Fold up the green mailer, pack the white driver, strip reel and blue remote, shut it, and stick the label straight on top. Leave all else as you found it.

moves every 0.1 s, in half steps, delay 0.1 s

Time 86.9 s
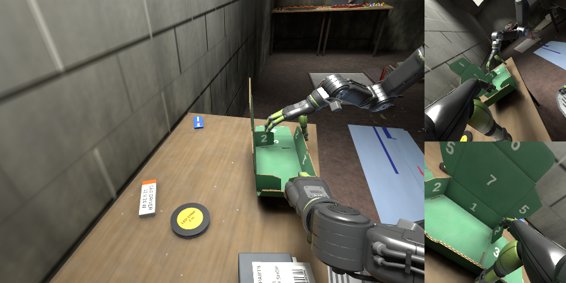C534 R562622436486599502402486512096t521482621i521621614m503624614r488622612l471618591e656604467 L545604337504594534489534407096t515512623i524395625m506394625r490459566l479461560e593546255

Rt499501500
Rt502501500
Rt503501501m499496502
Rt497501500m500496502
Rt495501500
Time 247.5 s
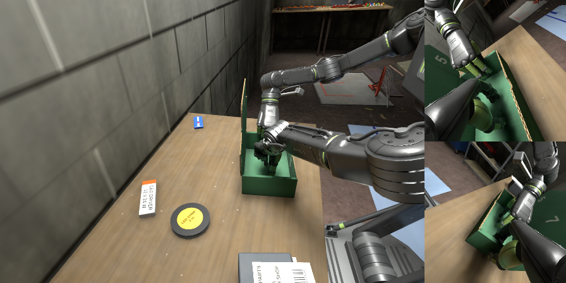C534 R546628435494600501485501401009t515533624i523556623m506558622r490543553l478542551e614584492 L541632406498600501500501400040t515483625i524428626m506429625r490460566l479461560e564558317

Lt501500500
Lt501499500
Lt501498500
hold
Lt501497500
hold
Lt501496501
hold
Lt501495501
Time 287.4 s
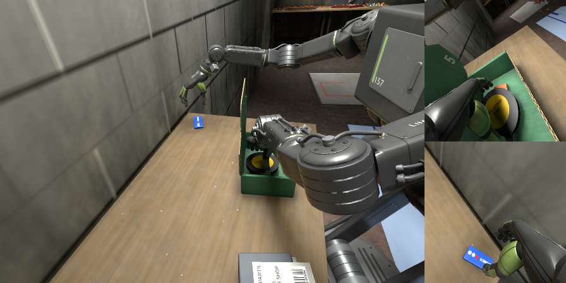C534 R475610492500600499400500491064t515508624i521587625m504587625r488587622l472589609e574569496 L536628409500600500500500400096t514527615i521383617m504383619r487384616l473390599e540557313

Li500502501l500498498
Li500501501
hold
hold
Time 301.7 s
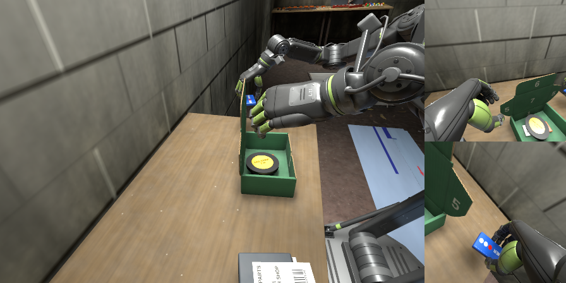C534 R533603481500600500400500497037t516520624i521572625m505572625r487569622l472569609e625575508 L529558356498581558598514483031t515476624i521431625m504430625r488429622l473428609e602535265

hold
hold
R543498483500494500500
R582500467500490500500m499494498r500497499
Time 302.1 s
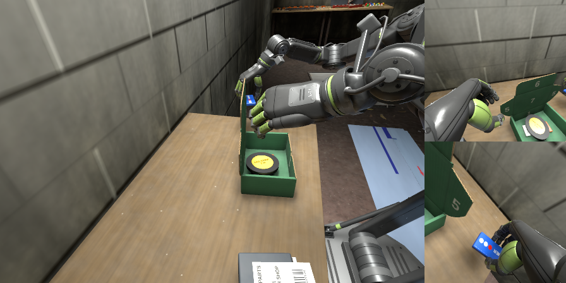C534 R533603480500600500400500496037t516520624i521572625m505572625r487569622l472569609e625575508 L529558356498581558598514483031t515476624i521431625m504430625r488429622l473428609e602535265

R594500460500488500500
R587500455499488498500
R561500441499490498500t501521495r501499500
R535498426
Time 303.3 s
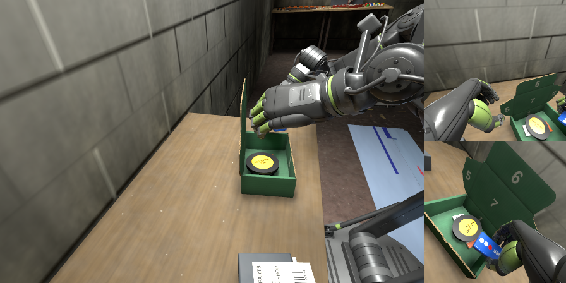C534 R548603428500600501401500487037t516520624i521572625m504571625r488567621l472569609e613587491 L529558356498581558598514483031t515476624i521431625m504430625r488429622l473428609e602535265

R476498410498506501500
R480498422500506500500
R487498450500504500500
R494498476t500521495m501494499e485494481
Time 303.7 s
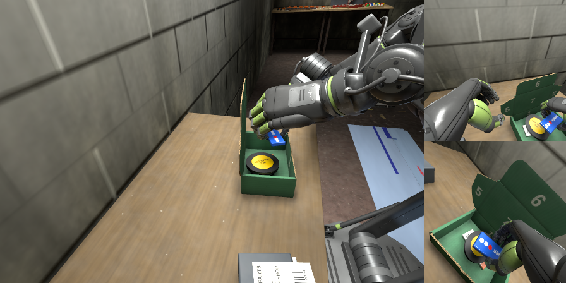C534 R542603409500600500400500492037t516520624i521572625m504571625r488567621l472569609e601589472 L529558356498581559598514483031t515476624i521431625m504430625r488429622l473428609e602535265

R501498493
hold
hold
hold
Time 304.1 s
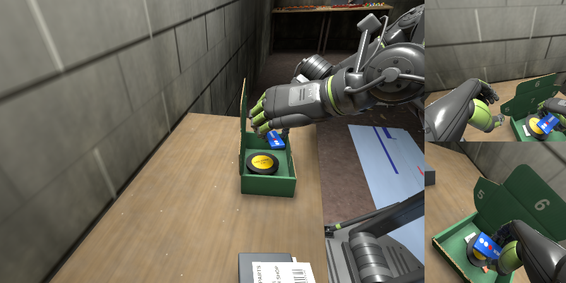C534 R542603407500600500400500492037t515520624i521572625m504572625r488568622l472569609e599588470 L529558356498581558598514483031t515476624i521431625m504430625r488429622l473428609e602535265

hold
hold
R502498504
hold
R502498504
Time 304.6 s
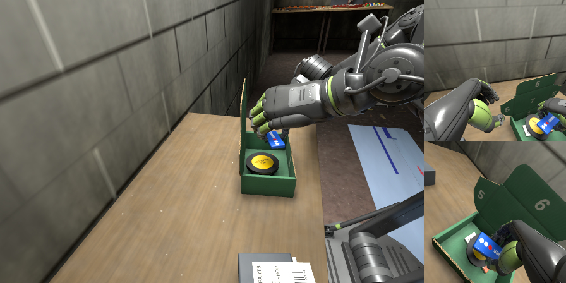C534 R542603407500600500400500492037t515520624i521572625m504572625r488568622l472569609e599588470 L529558356498581559598514483031t515476624i521431625m504430625r488429622l473428609e602535265

hold
hold
R488534502
R473568505
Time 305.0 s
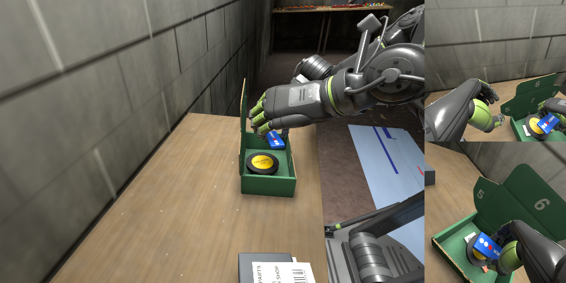C534 R541604408500600500400500492037t515520624i521572625m504572625r488568622l472569609e599588470 L529558356498581559598514483031t515476624i521431625m504430625r488429622l473428609e602535265

R476572506
R485558506
R493544504
R499532503
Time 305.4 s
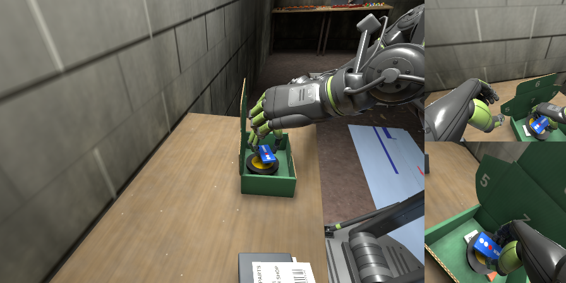C534 R536619409501600500400501492037t515520624i521572625m504572625r488568622l472569609e603592470 L529558356498581559598514483031t515476624i521431625m504430625r488429622l473428609e602535265

R501524502
R503518501
R503510501
R502506504
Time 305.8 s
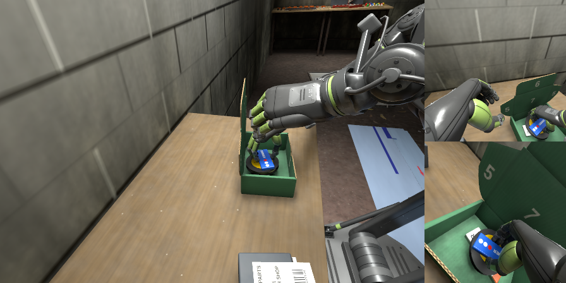C534 R536624408500600500400500492036t515521624i521571625m504571625r488568622l472569609e605594470 L529558356498581559598514483031t515476624i521431625m504430625r488429622l473428609e602535265

Rt502519496i500491498r499499500
R502510504
Rt502520495r499498500
hold
Rt501515497i500494499m500496499r500499500
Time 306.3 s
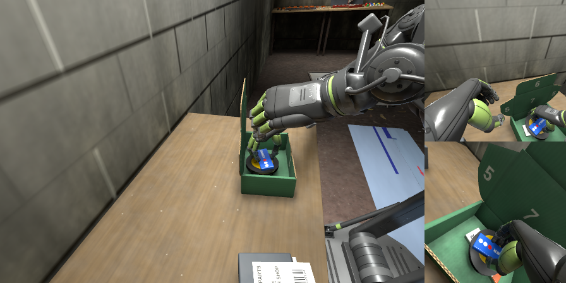C534 R536624408499600500400499492033t515522624i521568624m505570625r487567622l472569609e605594470 L529558356498581559598514483031t515476624i521431625m504430625r488429622l473428609e602535265

R504508503t500505500i500498500m500499500r501500500
Rt500499500i500501500m500501500r500502500l500501500
Rt500497500i500503500m500503500r500504500l500504500
Rt500495499i500506500m500506500r500507500l500506500
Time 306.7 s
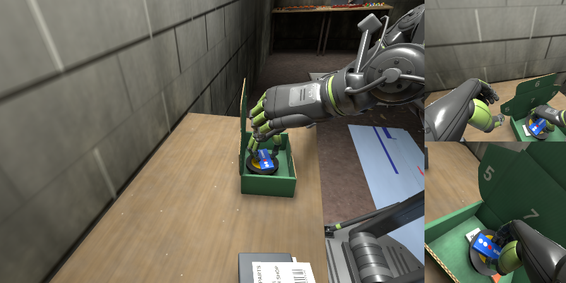C534 R536624408499600500400499492034t515520624i521568625m505570624r487567622l472569609e605594470 L529558356498581559598514483031t515476624i521431625m504430625r488429622l473428609e602535265

Rt500488500i500517501m500515501r500520500l500515500
Ri500519501m500516501r501520500l501513500
Rt500493500i500517500r500513500
Ri500504500m500502500r500502500l500505500
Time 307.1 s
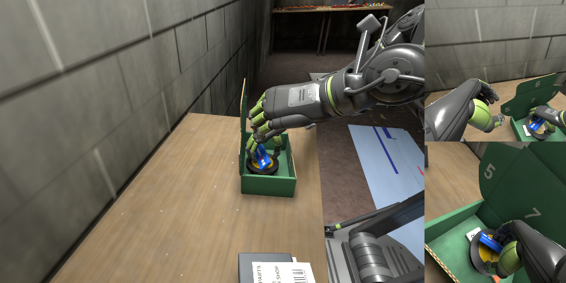C534 R536625409500600500400500492057t515511624i521582625m504583625r487584622l472582610e605595470 L529558356498581559598514483031t515476624i521431625m504430625r488429622l473428609e602535265

Ri500498500
Ri500495500
R501496502i500497500r500499500
hold
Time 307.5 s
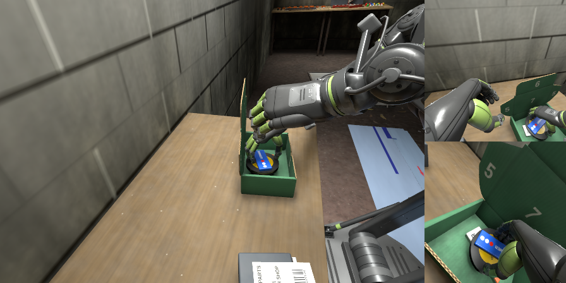C534 R536625409500600500400500492062t515508624i521585625m504585625r487586622l472587610e605594470 L529558356498581559598514483031t515476624i521431625m504430625r488429622l473428609e602535265

R503494501
R504488503
R506466503
R510444506500494500500e483480511
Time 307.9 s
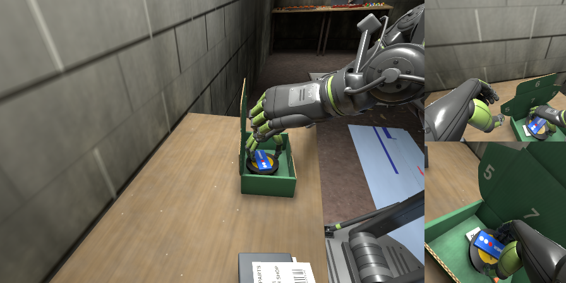C534 R536623409500600500400500492062t515508624i521585625m504585625r487585622l472587610e605594470 L529558356498581559598514483031t515476624i521431625m504430625r488429622l473428609e602535265

R519434515500482500500e487472530
R528436526500472500500
R532446533500462500500
R531460536500458500500
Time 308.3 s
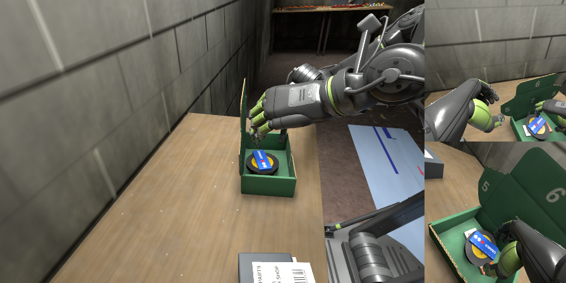C534 R541610412500600500403500477062t515508624i521585625m504585625r487585622l472587610e603589477 L529558356498581559598514483031t515476624i521431625m504430625r488429622l473428609e602535265

R523474529500468500500
R513486516500482500500
hold
hold
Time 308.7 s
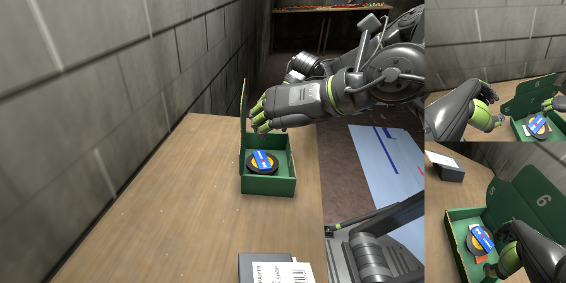C534 R545605417500600500410500457062t515508624i521585625m504585625r487585622l472587610e606585486 L529558356498581559598514483031t515476624i521431625m504430625r488429622l473428609e602535265

hold
hold
hold
Le496508500
Re499502498 Le496516502
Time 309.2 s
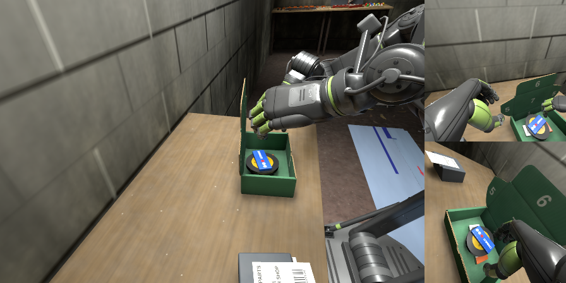C534 R544605417500600500410500457062t515508624i521585625m504585625r487585622l472587610e606585486 L529558356498581559598514483031t515476624i521431625m504430625r488429622l473428609e602535265

Re500500500 Le495520503
Le496518502
Re499502498 Le495522503
Le492524507
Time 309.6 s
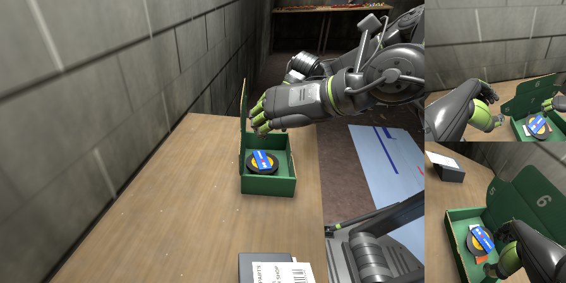C534 R544605417500600500410500457062t515508624i521585625m504585625r487585622l472587610e606585486 L529558356498581559598514483031t515476624i521431625m504430625r488429622l473428609e601539265

Le494522506
Le494524506
Le494526506
Le490532510
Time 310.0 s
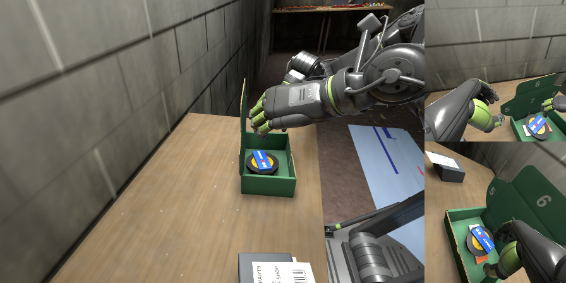C534 R544605417500600500410500457062t515508624i521585625m504585625r487585622l472587610e606585486 L529558356498581559598514483031t515476624i521431625m504430625r488429622l473428609e600544266

L504498503e491532509
Le491536512
Le492534511
hold
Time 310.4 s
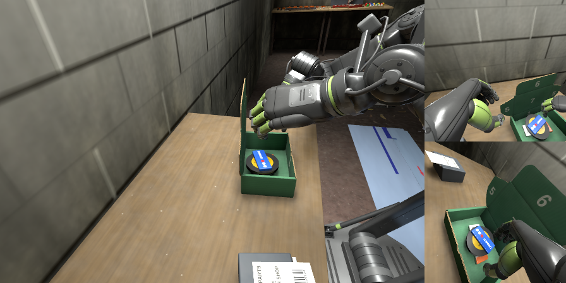C534 R544605417500600500410500457062t515508624i521585625m504585625r487585622l472587610e606586486 L529558356498581559598514483031t515476624i521431625m504430625r488429622l473428609e599551268

hold
hold
hold
R508500519500476500500t500512500i500489500m500489500r500489500l500491500 L488494532503500501500
R512500534500452500500t500513500i500488500m500488500r500488500l500489500 L474492560505502504500
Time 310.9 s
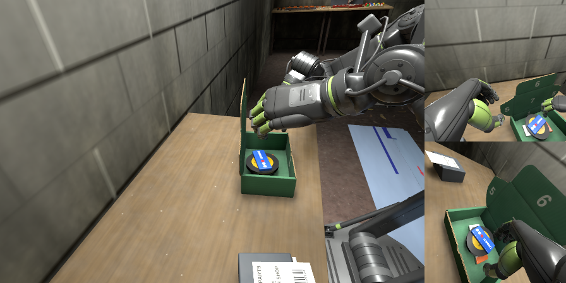C534 R544605417500600500410500457062t515508624i521585625m504585625r487585622l472587610e606585486 L529558356498581559598514483031t515476624i521431625m504430625r488429622l473428609e598553268

R511500544498444501500t500512500i500488500m500488500r500488500l500490499 L470492574506502506500
R511500544498444501500t500503500i500498500m500499500l500495499 L469492572507500505500
R513500541500444500500t501517497i500491499m500496499r500496500l500496500 L470490566508500507500
R514500538500444500500t500502500i500498500m499497500 L473492563507500508500
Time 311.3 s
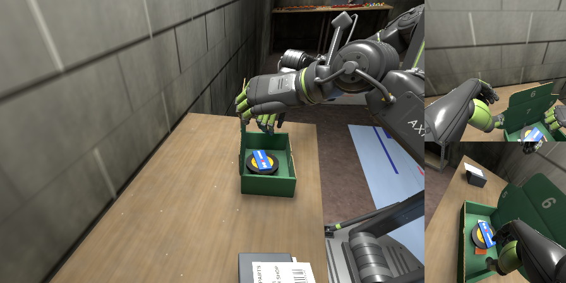C534 R547606425500600500433500426037t515521624i521572625m505573625r487572622l472575609e611580495 L522557370496578562597518483031t515476624i521431625m504430625r487429622l473428609e586560279

R516502537500446500500t500499500i501500500m500499500 L478500555505500504500
R513506536501448502500t501511497i500493498m500495499 L486508549504500503500
R510514531499458503500t500498501i500501500m500500501 L492516539504500503500
R508526523500470500500t501509498i500495499m500497499 L497522531
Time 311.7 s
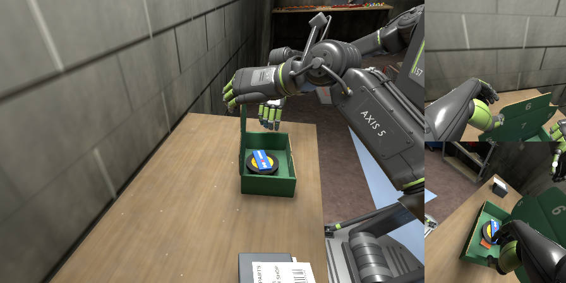C534 R549607433500600500468500405029t515526623i521569625m504571625r487570622l472573610e612577499 L517557383494575565596522483031t515476624i521431625m504430625r487429622l473428609e578564289

R506538511502482499500t499492502i500504501m500501500 L498526526
R504546503 L499528523
R502546499m500501501 L501526522
R502540499 L500522521
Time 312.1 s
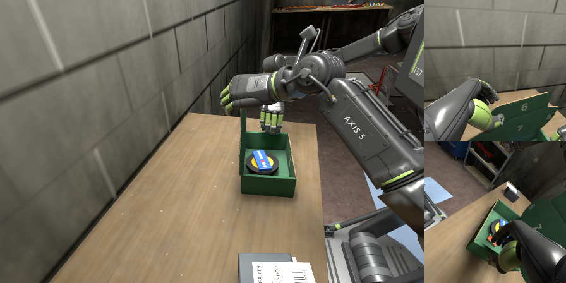C534 R550615436500600500483500401027t515527624i521568625m504570625r487570622l472573610e613579499 L516563389494575566596523484031t515476624i521431625m504430625r487429622l473428609e576569294

R502526499 L501512515
R503514501 L501504506
L503500501
hold
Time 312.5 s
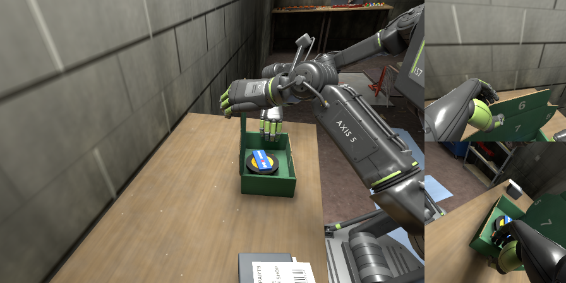C534 R550621436500600500483500401030t515524624i521569625m504570626r487570622l472573610e615581498 L515566392493575566596523484031t515476624i521431625m504430625r487429622l473428609e576571296

R502498499
L503498501
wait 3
R501496497
hold
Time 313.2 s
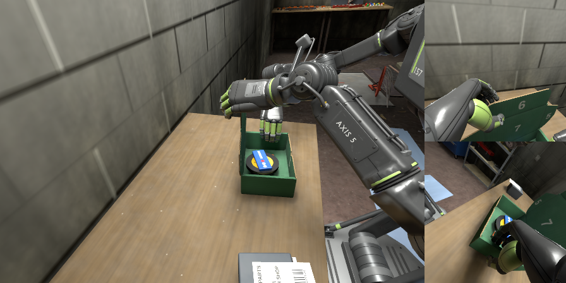C534 R550622436500600500483500401030t515524624i521569625m504570626r487570622l472573610e615581498 L515567392493575566596523484031t515476624i521431625m504430625r487429622l473428609e576571296

R502498499
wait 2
Rt500505500i500497500m500495499r500494500l500495500 Lt500495500i500503500m500504500r500505500l500505500
Rm500495499
Ri500496500m500495500r500494500l501495500 Lt500495500i500503500m500504500r500505500l500505500
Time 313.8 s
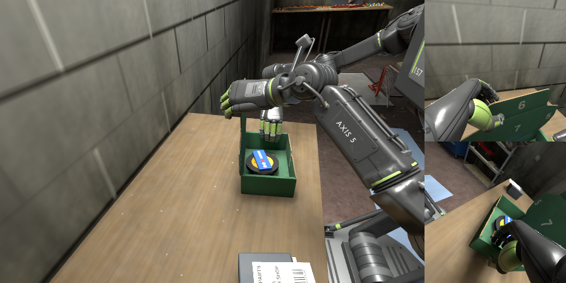C534 R550622436500600500483500401029t515525624i521569625m504569625r487569622l472572610e615581498 L515567392493575566596523484030t515475624i521431625m504430625r487430622l472429609e576571296

Rt500504500i500497500m500496500r500494500l501494500 Lt500496500i500503500m500504500r500505500l500505500
Rt500504500i500497500m500496500r500494500l500494500 Lt500496500i500503500m500504500r500505500l500505500
Ri500497500m500495500r500494500l500494500 Lt500496500i500503500m500504500r500505500l500505500
Rt500504500i500497500m500496500r500494500l500494500 Lt500496500i500503500m500504500r500505500l500505500
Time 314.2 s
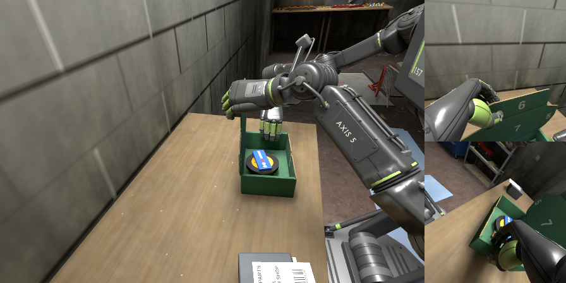C534 R550622436500600500483500401017t515531624i521564625m504562625r487560622l472563610e615581498 L515567392493575566596523484017t515469624i521436625m504437625r487438622l472436609e576571296

Rt500504500i500497500m500496500r500494500l500494500 Lt500496500i500503500m500504500r500505500l500505500
Rt500504500i500496500m500495500r500499499l500494500 Lt500496500i500503500m500504500r500505500l500506500
Rt500499500r500500499l500494500 Lt500496500i500504500m500505500r500505500l500506500
Ri500496500m500495500 Lt500496500m500505500r500505500l500505500
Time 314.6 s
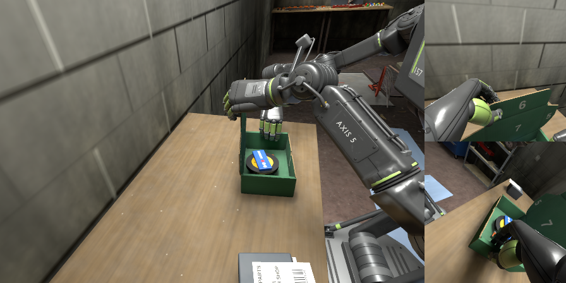C534 R550622436500600500483500401010t515534625i521560625m504557625r487557622l472556610e615581498 L515567392493575566596523484009t515464624i521439625m504441625r487444622l472443609e576571296

Ri500496501m500501500l501499499 Lt500496500i500504500m500505500r500505500
Rm500501500 Lt500496500i500504500m500505500
Ri500495500 Lt500495500i500504500m500504500
Rt500503500m500499500 Lt499500500i500504500m500500499
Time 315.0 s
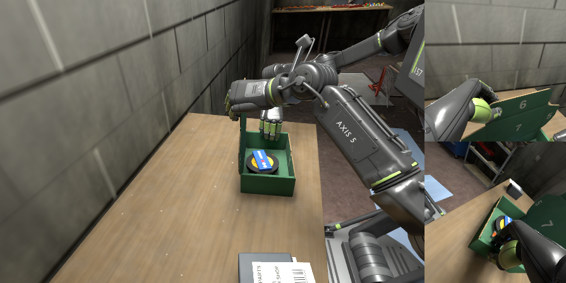C534 R550622436500600501483501401010t515532625i521556626m504557625r487557621l473555609e615581498 L515566392493575566596523484001t515461625i521443625m504447626r487448622l472447609e576571296

Rt501510498i500495498m500497499r500499500 Lt500497499i501500500m500501499l500502500
Rt502517494i499492496m500495498 Lt500490496i500503498m500503498r500502499
Rt502521492i499490495m500495497r501498499 Lt501482493i499506497m500505498r500503499
Rr501498499 Lt502478491i499510496m501507497
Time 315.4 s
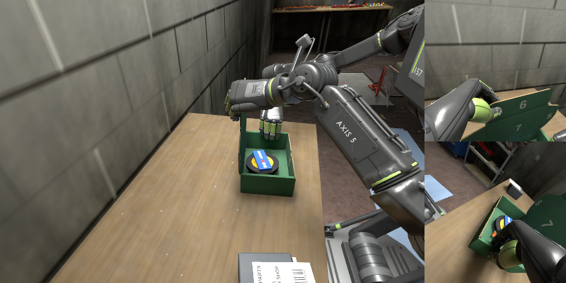C534 R550622436500600501483501401005t515534624i521554625m504555625r487556621l473555609e615581498 L515567392493575566596523484000t515460625i521444625m504447625r487449622l472448609e576571296

Ri499489496m500494498 Lr501504498
Rr500499500l500499500 L508500498501500511500t502480492r501505498
L520504496504500528500
Rt502519493 L531508494505500538500r501504498
L533512493507500542500
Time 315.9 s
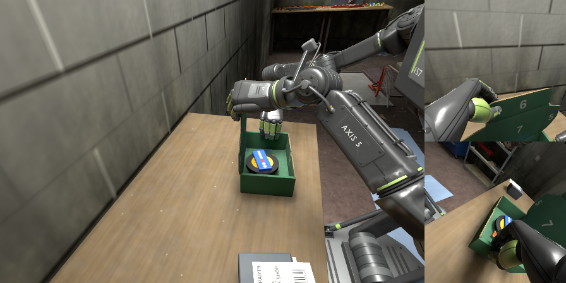C534 R550622436500600500483500401005t515535624i520554625m504555625r488556621l473555609e615581498 L517567392486573567593532484000t516458624i521444625m505447625r487450622l472449609e579573294

L531518494507500542500
L529522495507500542500t500482492i499512495
L526528497505500543500
L521534497505500543500t499484493i499515494r500502499
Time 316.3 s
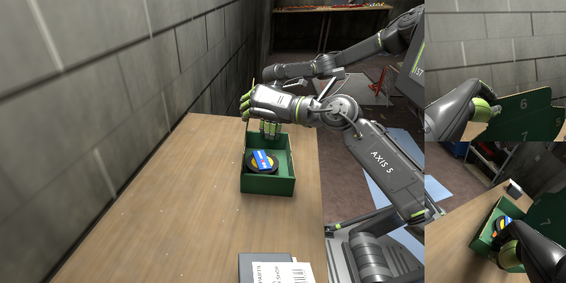C534 R550622436500600500483500401005t515535624i520554625m504555625r488556621l473555609e615581498 L522568391467562571580558486000t517457624i521442626m505447625r488450621l472449609e591584290

L520538498506500540500t497486494i499517494m500508496
L516544500506500540500
L510550501506498540500t498485494i499514496m500507497
L502556504505498538500
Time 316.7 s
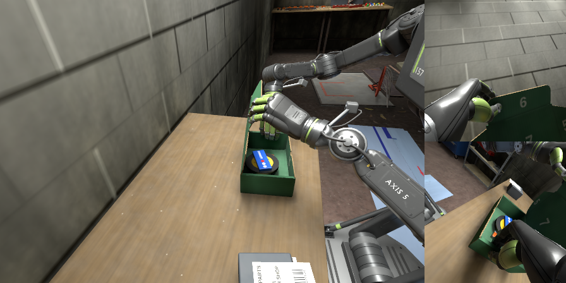C534 R550622436500600500483500401005t515535624i520554625m504555625r488556621l473555609e614581498 L527571390448541575553584491000t519453622i521439626m504445626r487449622l472449609e607598294

L494562506505498538500
L489564506505498538500
L485562506504500537500
L481562506506500536500t500484493i500511496
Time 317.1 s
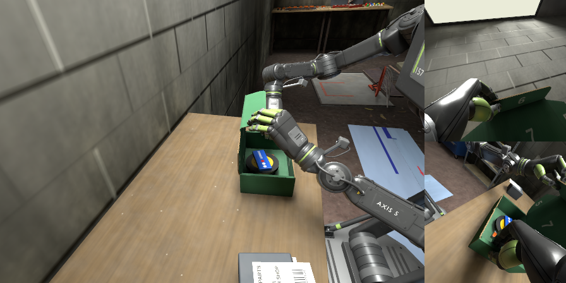C534 R550622436500600500483500401005t515535624i520554625m504555625r488556621l472555609e614581498 L527578390438518576524597496000t518454623i521441626m504441628r485441624l472449609e621610310

L483550507505500527500
Rt502519493l501498499 Lt502481491i500507497r503512495
L502512504499500489500
L513492502495500473500t504480491i499506498r503514495
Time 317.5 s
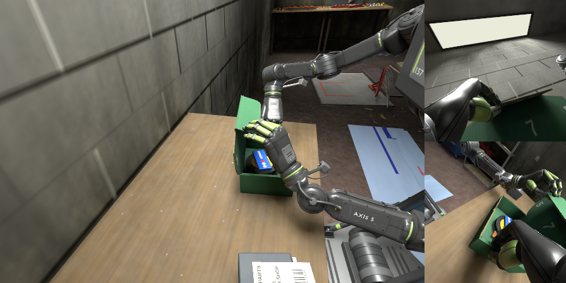C534 R550622436500600500483500401005t515535624i520554625m504555625r488556621l473555609e614581498 L524585390435501576501600500000t516457624i522444626m504440628r485437625l472449609e620613322

L518478499493502463500
L518472499496502459500r502511495
L514468501495500457500
L510468501495500457500
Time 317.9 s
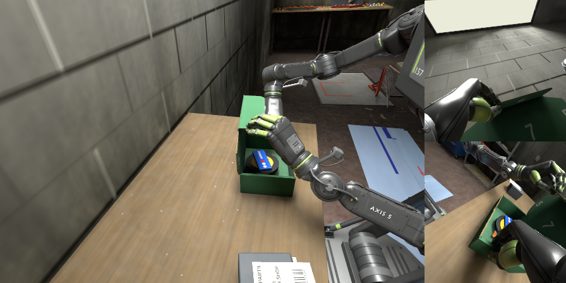C534 R550622436500600500483500401005t515535624i520554625m504554625r488555621l473554609e614581498 L526581390436515576518598496000t517457624i521443626m504441628r486440624l472449609e622611311

L507474501496500463500t503480490r501506497
L505486502496500477500
L505494502t503481491i499508497r501504499
L504498503500498496500
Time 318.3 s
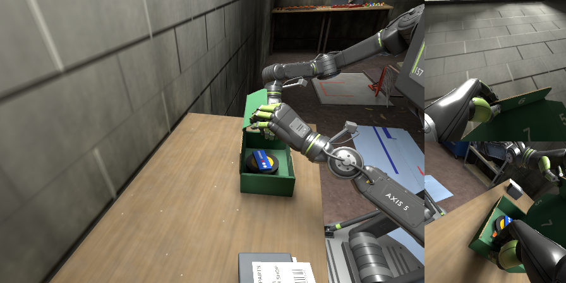C534 R550622436500600500483501401005t515535624i520554625m504554625r488555621l473554609e614581498 L528575390444535575544589492000t518455623i521442626m504442628r487442622l472449609e615603298

hold
L501502502
hold
Rt501510497i500495498m501497498l500499500 L501500502t502490496i500505499m500505498r500502499
Rt501500500i500499500m500499500r500499500l501500500 L499496503t499500500i500501500m500501500r500501500
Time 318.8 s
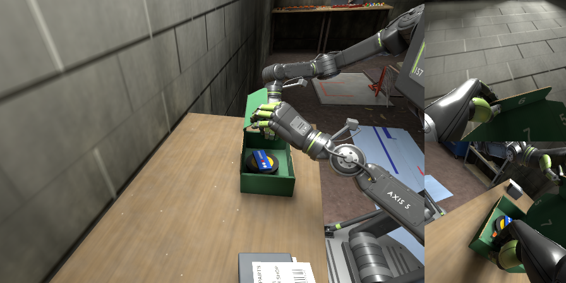C534 R550622436500600500483500401005t515535624i520554625m504554625r488555621l473554609e614581498 L529575390444536574546589492000t518455623i521442626m504442628r488442623l472449609e614603298

Rt500498500i500502500m500502500r500502500l500502500 L501494502t500502500i500498500m500498500r500498500l500498500
Rt500496500i500504500m499505500r500505500l499505500 L504492500t500504500i500496500m500496500r500495500l500495500
R501478502498502501500t500491499i500514500m500514500r500512500l499510500 L510488490501500497500t500512500i500490499m500490498r500492499l500487500
R502442504497506499500t500484500i500518500m500516500r500516500l499515501 L518482474499500494500t498522501i500483499m500486498r500486499l500481500
